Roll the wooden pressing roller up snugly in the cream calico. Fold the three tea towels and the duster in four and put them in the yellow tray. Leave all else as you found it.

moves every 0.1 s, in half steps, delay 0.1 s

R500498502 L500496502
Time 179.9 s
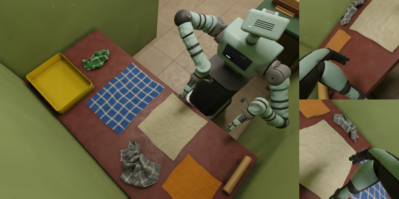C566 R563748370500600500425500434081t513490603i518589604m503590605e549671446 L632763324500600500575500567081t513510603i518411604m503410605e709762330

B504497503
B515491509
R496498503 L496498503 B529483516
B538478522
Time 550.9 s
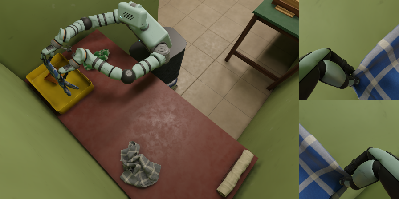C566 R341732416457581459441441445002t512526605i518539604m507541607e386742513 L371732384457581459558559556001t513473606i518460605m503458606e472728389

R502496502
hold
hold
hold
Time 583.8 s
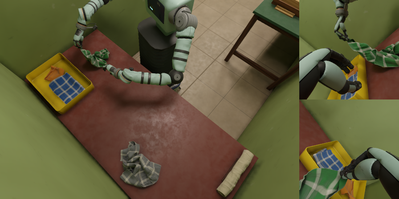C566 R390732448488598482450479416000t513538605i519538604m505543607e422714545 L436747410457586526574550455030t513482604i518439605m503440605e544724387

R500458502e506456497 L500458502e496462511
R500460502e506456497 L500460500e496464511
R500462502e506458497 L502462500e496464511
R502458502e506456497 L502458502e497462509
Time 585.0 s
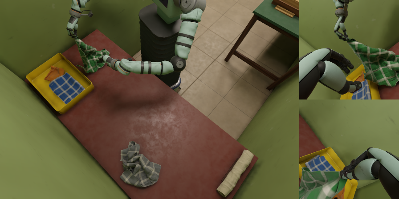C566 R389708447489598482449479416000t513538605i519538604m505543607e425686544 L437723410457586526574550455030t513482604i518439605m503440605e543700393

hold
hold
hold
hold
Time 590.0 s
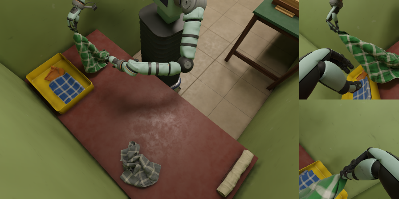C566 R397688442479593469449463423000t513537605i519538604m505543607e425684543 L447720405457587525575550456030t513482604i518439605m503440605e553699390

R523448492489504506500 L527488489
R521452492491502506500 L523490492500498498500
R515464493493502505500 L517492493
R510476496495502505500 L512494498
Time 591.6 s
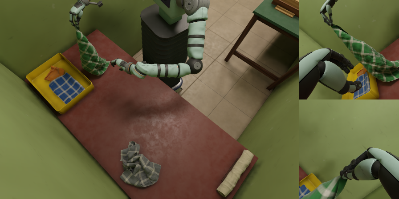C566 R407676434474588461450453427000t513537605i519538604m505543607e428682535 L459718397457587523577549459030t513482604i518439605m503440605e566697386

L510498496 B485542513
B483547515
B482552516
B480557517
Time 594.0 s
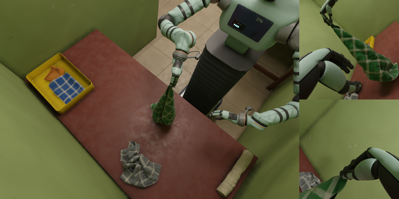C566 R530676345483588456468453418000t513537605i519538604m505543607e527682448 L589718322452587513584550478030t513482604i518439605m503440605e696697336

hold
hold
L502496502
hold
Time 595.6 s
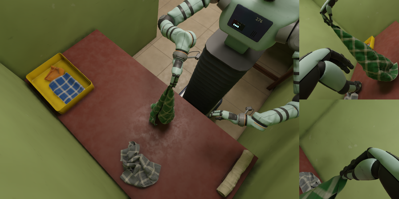C566 R530675345483588456468453418000t513537605i519538604m505543607e527682447 L589718321452587513584550478030t513482604i518439605m503440605e696697336

hold
hold
hold
hold
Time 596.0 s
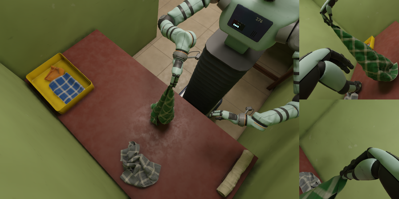C566 R530675345483588456468453418000t513537605i519538604m505543607e527682447 L589718321452587513584550478030t513482604i518439605m503440605e696697336

hold
hold
hold
hold
hold
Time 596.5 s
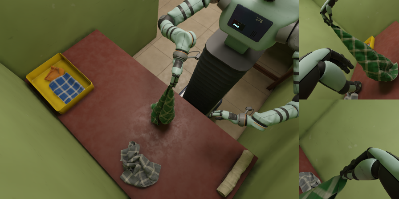C566 R530675345483588456468453418000t513537605i519538604m505543607e527682447 L589718321452587513584550478030t513482604i518439605m503440605e696697336

hold
hold
hold
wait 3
R503486504498498500500 L502502502
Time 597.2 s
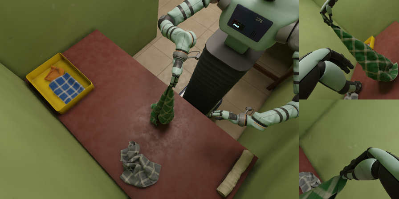C566 R530675345483588456468453418000t513537605i519538604m505543607e527682447 L589718321452587513584550478030t513482604i518439605m503440605e696697336

R505476505496494501500 L504510499
R507462507494488501500 L506518499
R507450507494484503500 L506524497
R509442507492480503500 L508528497
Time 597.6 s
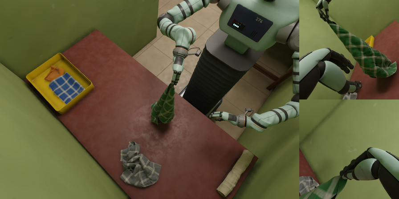C566 R531669346485587452474450417000t513537605i519538604m505543607e526680448 L590722321452587513584550478030t513482604i518439605m503440605e696698337

R509442507492478501500 L508532497500502500500
R509448507492476499500 L507528495
R509458507494476499500 L507524495
R509466507494476501500 L506522497
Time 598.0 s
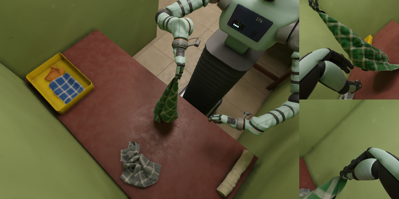C566 R534657346494584446491445417000t512537605i519538604m505543607e522673450 L591729319452587513583550477030t513482604i518439605m503440605e695702340

R509470507494474501500 L506520497
R509472507496474499500 L506518497
R509474505496476499500 L504516499
R509476505496476499500 L502514498
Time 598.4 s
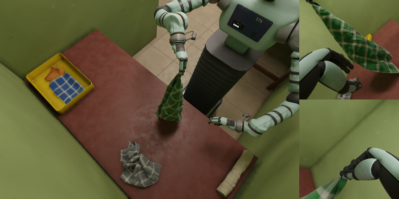C566 R536652347504582443505443418000t512537605i519538604m505544607e521670451 L592734318452587513584550477030t513482604i518439605m503440605e695703341

R507478505496474499500 L504514497500502500500
R507480503496474499500 L504512497
R507484503496474501500 L502512498
R507486505496476501500 L502512498
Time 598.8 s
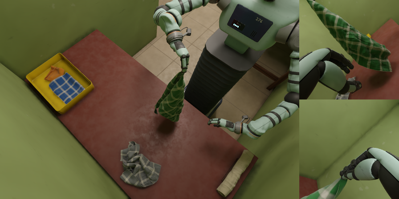C566 R538648347517580442522440423000t512537605i519538604m505544607e521668449 L593738317452587514583550476030t513482604i518439605m503440605e693705342

R509486505498476498500 L504510497
R507488503498474498500 L503510495
R507492503498474500500 L504510497
R507494503498476500500 L504512497500502500500
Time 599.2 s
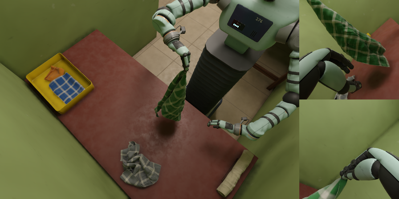C566 R539646347527579445534438429000t512537605i519537604m505544608e522668446 L593741316452587514583550476030t513482604i518439605m503440605e692706343

R507494503498476498500 L502512498
R506494501498474498500 L502510498
R504494501498474498500 L504510497498502500500
R507494503498476500500 L504510497
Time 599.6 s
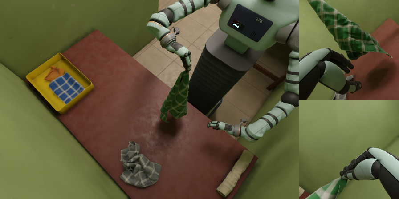C566 R541645347538578450547437438000t512537605i519537604m505544608e524667441 L593744315452586515583550475030t513482604i518439605m503440605e691707343

R507496503498476500500 L502508498500502500500
R506496501500474498500 L502508500
R504496501500476500500 L502508500500502498500
R504496501500478500500 L504508497
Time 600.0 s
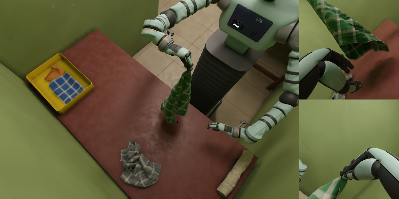C566 R542645347548577458557436449000t512537605i519537604m505544608e527663435 L594747314452587515583550474030t513482604i518439605m503440605e689707344

R504496501500480500500 L502506498500502500500
R505496503500486500500 L502502500
R503496504500490500500 L500500502
Re509494484 L500498502
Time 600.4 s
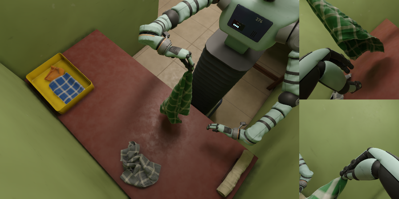C566 R543645347553577464563436457000t512537605i519537604m505545608e529659430 L594748313453587516582550473030t513482604i518439605m503440605e687707343

hold
hold
hold
hold
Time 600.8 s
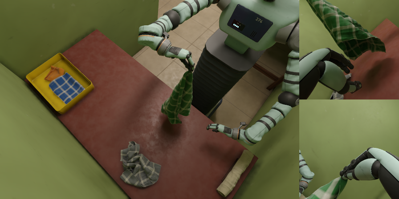C566 R543645347554577465564436458000t512537605i519537604m505545608e530659429 L594748313453587516582550473030t513482604i518439605m503440605e687708343

hold
hold
hold
hold
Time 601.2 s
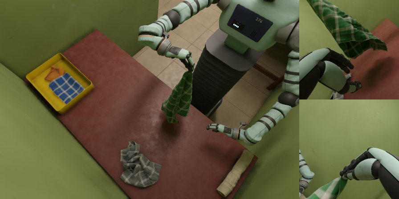C566 R543645347554577465564436458000t512537605i519537604m505545608e530659429 L594748313453587516582550473030t513482604i518439605m503440605e687708343

hold
hold
hold
hold
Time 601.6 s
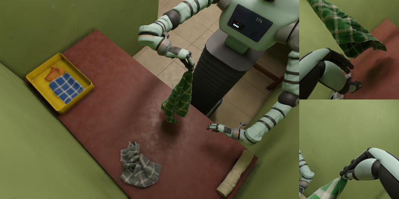C566 R543645347554577465564436458000t512537605i519537604m505545608e530659429 L594748313453587516582550473030t513482604i518439605m503440605e687708343

hold
hold
hold
hold
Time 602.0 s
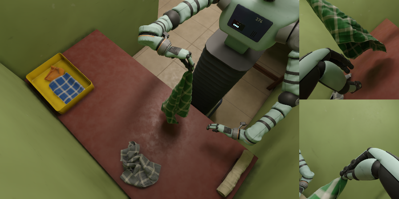C566 R543645347554577465564436458000t512537605i519537604m505545608e530659429 L594748313453587516582550473030t513482604i518439605m503440605e687708343

hold
hold
hold
hold
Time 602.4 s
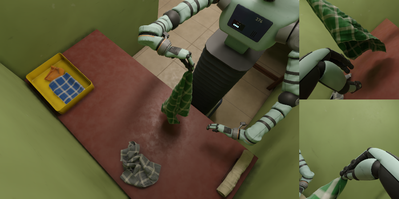C566 R543645347554577465564436458000t512537605i519537604m505545608e530659429 L594748313453587516582550473030t513482604i518439605m503440605e687708343

hold
hold
hold
hold
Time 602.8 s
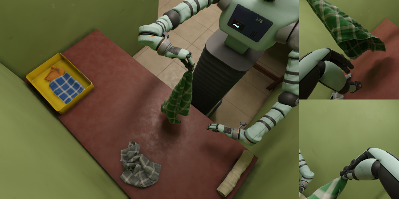C566 R543645347554577465564436458000t512537605i519537604m505545608e530659429 L594748313453587516582550473030t513482604i518439605m503440605e687708343

hold
hold
hold
hold
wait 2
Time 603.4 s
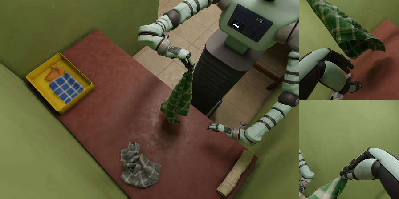C566 R543645347554577465564436458000t512537605i519537604m505545608e530659429 L594748313453587516582550473030t513482604i518439605m503440605e687708343

hold
hold
hold
hold
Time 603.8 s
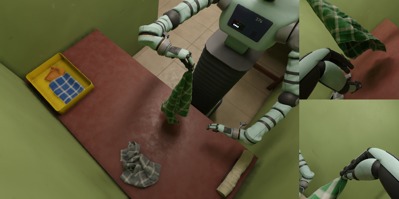C566 R543645347554577465564436458000t512537605i519537604m505545608e530659429 L594748313453587516582550473030t513482604i518439605m503440605e687708343

hold
hold
hold
hold
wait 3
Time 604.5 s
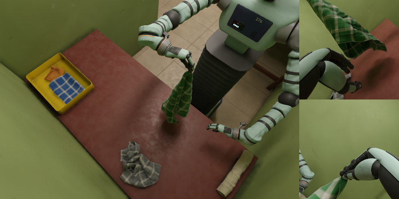C566 R543645347554577465564436458000t512537605i519537604m505545608e530659429 L594748313453587516582550473030t513482604i518439605m503440605e687708343

hold
hold
hold
hold
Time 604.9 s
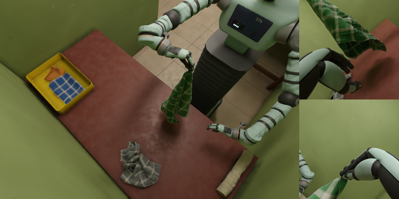C566 R543645347554577465564436458000t512537605i519537604m505545608e530659429 L594748313453587516582550473030t513482604i518439605m503440605e687708343

hold
hold
hold
hold
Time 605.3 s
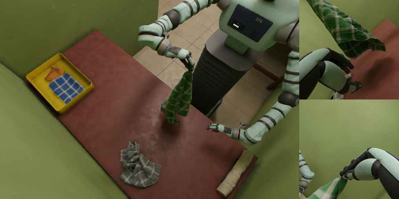C566 R543645347554577465564436458000t512537605i519537604m505545608e530659429 L594748313453587516582550473030t513482604i518439605m503440605e687708343

hold
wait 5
Lt500501500m500499500
L498494500504498499500t500506500i500494500m500493500
L494490499508496499500t500510500i500490500m500490500
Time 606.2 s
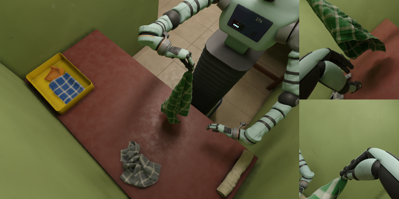C566 R543645347554577465564436458000t512537605i519537604m505545608e530659429 L594748313453587516583550474031t513483604i518439605m503439605e687708343

L487488496514492498500
L481486495520488497500
L479482494524486496500
L477480494526484496500
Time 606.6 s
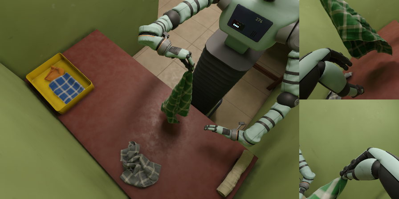C566 R543645347554577465564436458000t512537605i519537604m505545608e530659429 L591746312453585524585551486049t513492604i518430605m503430605e685707342

L475482494528484497500
L475484494526484497500
L475486496526484496500
L475486498528484495500
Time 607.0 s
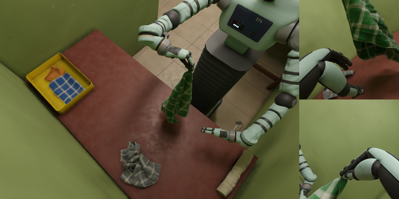C566 R543645347554577465564436458000t512537605i519537604m505545608e530659429 L585743310452580535587549507050t513492604i518429605m503430605e680705341

L476488500528484495500
L473490499526484496500
L474494501526484496500
L474496503528482495500
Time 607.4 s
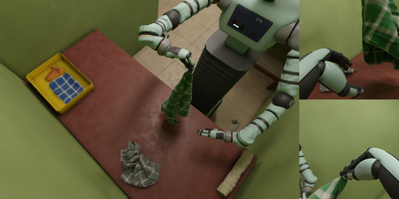C566 R543645347554577465564436458000t512537605i519537604m505545608e530659429 L578741310449572547586541530050t513492604i518429605m503430605e675704340

L474496503528482497500
L474498504526484497500
L473498507526484496500
L473498507528484495500
